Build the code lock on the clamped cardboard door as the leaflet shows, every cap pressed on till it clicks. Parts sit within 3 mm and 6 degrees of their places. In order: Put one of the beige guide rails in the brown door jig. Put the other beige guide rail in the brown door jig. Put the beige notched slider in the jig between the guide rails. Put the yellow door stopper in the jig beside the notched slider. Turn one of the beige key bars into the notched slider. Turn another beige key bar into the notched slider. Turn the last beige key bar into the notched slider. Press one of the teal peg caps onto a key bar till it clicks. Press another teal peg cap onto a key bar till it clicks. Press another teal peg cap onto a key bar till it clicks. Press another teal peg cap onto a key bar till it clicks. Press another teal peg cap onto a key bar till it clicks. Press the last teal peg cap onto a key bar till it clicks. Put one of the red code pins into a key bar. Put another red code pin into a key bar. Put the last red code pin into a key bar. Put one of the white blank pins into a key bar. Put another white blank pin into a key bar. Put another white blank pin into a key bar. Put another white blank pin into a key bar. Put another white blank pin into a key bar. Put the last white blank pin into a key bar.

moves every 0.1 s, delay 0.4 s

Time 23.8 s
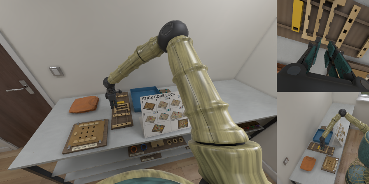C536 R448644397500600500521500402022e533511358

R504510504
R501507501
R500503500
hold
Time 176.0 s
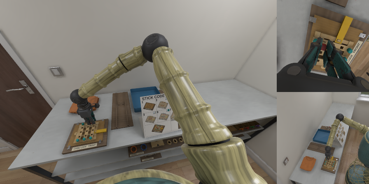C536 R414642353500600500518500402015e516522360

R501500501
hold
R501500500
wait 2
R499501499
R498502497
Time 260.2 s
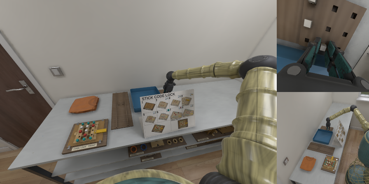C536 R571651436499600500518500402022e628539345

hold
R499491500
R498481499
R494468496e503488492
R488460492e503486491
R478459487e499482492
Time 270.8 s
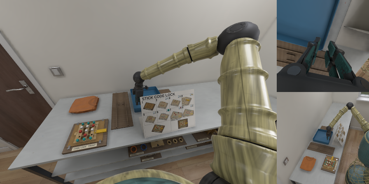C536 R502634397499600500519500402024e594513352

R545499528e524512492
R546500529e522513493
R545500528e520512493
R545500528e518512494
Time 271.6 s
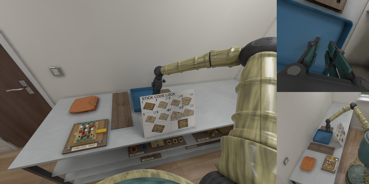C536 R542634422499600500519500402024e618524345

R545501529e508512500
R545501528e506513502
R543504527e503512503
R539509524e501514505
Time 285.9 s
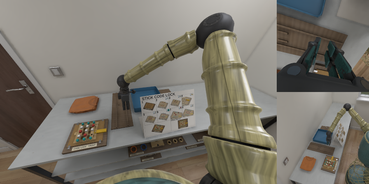C536 R476633383499600499519499402023e571507355

R548500531e533511493
R547499531501501499500e531511493
R547499531e529512493
R546499531e527512493
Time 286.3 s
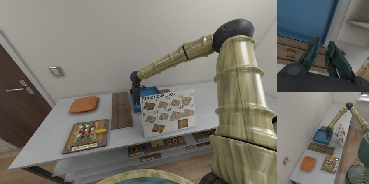C536 R497633396499600499519499402023e589511353

R546500530e525512493
R547500530e523512494
R547499531e522513494
R546499530e519513495
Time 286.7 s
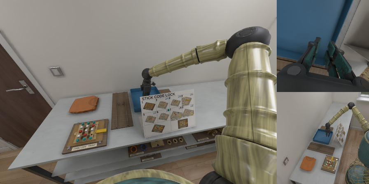C536 R518633410499600500518500402023e603517349

R546500530e516513496
R547500530e514513497
R547501531e512513498
R546501531501500499500e510513500
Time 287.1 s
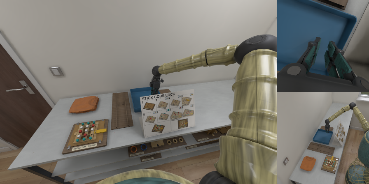C536 R538633423499600499518500402023e614522347

R544504529e507514502
R541508527e505516504
R534515522
R524519517
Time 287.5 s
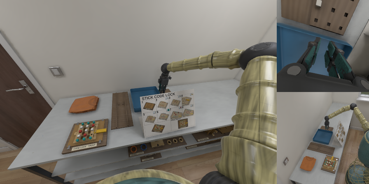C536 R559633437499600499518499402023e621528345

R513520509
R505517503
R500511500
R499507500
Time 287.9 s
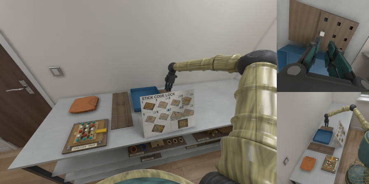C536 R577637448500600499518500402023e623535347

hold
hold
R499499499
hold
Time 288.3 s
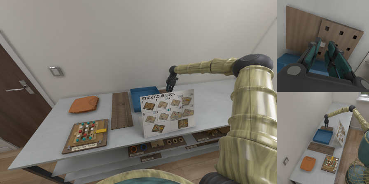C536 R581645451500600500518500402023e623539349

hold
hold
hold
R499498499
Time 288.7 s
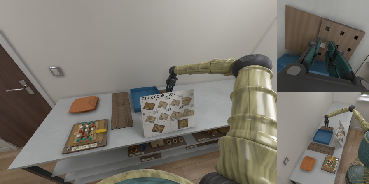C536 R581646451500600500518500402023e622539349

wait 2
R499500500
hold
R499501499
R500503499500499500500
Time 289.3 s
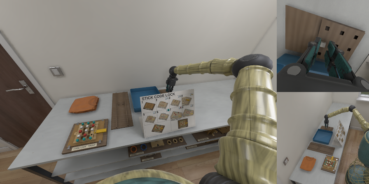C536 R581645451500600500518500402023e622539349

R500506499
R500508500500499500500
R499508500
R499507500
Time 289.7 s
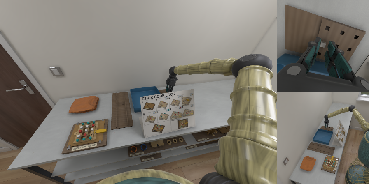C536 R581646451500600500518500402023e622539349

R499506499
hold
R500501499
R500500500500500500478
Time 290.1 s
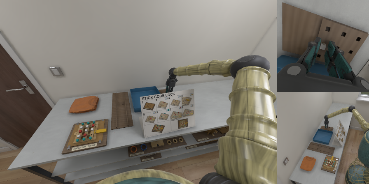C536 R581650451500600500519500402023e622541350

hold
hold
hold
R499499499
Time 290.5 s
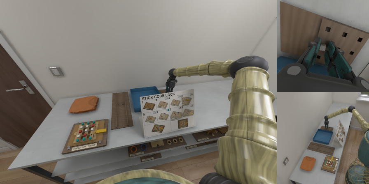C536 R581651451500600500519500402023e622541350

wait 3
R499490500e503499498
R498479499
R494467495
R487460490
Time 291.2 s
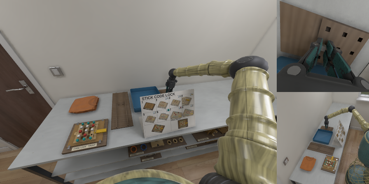C536 R581651451500600500519500402015e622541350

R476460483e501478489
R467464477e500479490
R460472472e497479492
R456479470e494480494
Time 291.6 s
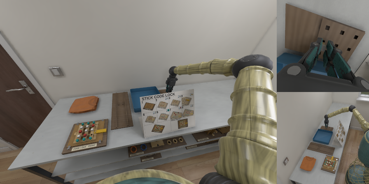C536 R580644450500600500519500402015e623538348

R454486468e492482496
R453489468e490484498
R452493467e488485500
R452496467e486486502
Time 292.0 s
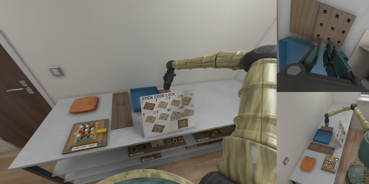C536 R567628441500600501519501402015e623528343

R452498467e484486503
R453499467e481486504
R453499467e478486505
R452499467e476486506
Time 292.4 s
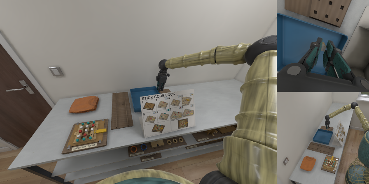C536 R547623427501600501519501402015e619521342

R452500466e474487506
R453500467e472487506
R453500467e470487507
R453500467e468488507
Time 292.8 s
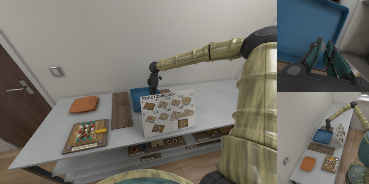C536 R527623413501600500519500402015e611514344

R453500467e467489506
R453499467e465489505
R453499467e463489505
R453500467e461489505
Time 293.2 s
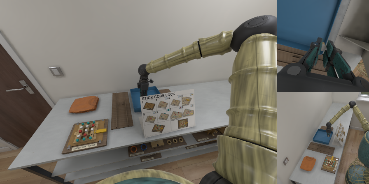C536 R507623399501600500519500402015e598508346

R453500467e459490504
R452500468e458491502
R453500467e457493501
R453500467e457493500
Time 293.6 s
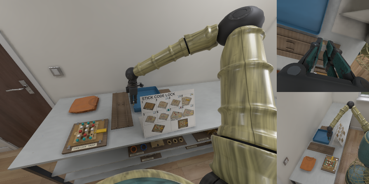C536 R487623385501600500519500402015e582502349

R453500467e457494499
R453500467499501501500e456495497
R453501467e455496495
R453501467e454498495
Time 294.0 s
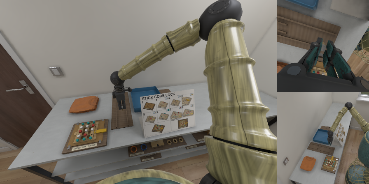C536 R466623371501600500519500402015e563498350

R453504467e453500494
R454508468e452502493
R457514470e453507494
R461520473e454510495
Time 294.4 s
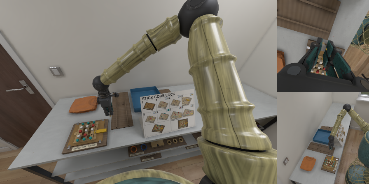C536 R446623357501600500518500402015e543495348

R471525480e462512497
R482527487e471513499
R491525494e481512502
R497520498e488509502
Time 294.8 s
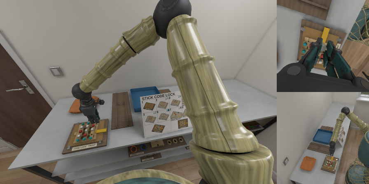C536 R426627343501600500518500402015e522496345

R500513500e494505502
R501508500e497503501
Re499501500
hold
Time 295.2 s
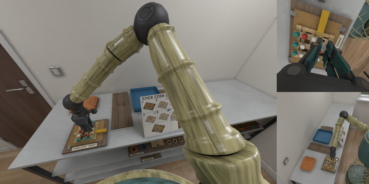C536 R417638337501600500518500402015e508502345

hold
hold
hold
hold
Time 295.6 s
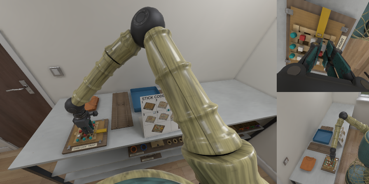C536 R417642336500600500518500402015e506504345

R500500500
R500501500
hold
R500500500
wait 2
R500501499
R500502498
R500503498
R500504499
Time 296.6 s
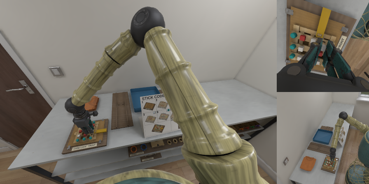C536 R417642337500600500518500402015e506504345

R500504500
R500504500
R500505500
R500508500
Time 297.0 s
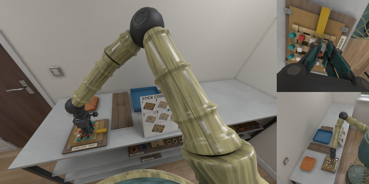C536 R417643336500600500518500402015e505504345

R500507500
R500504500
R500503500
R500503500
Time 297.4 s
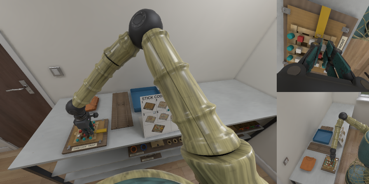C536 R417645336500600500518500402015e504505345

R500505500
R500507500
R500506500e498504502
R500503500e499503502
